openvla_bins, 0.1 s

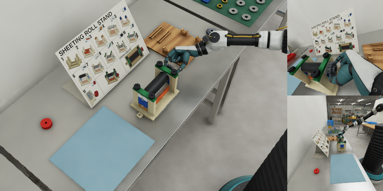R 123 -123 1456, -55 84 5, -77 -53 35, 30, tips 13 16 124, 15 76 125, 6 45 63, -10 43 56, -22 42 50. Base. Camera 1233, 0 -57 -82

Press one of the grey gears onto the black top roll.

127 129 128 128 128 128 39 128 128 128 128 128 128 128 128 128 128 128 128 128 128 128 128 128 128
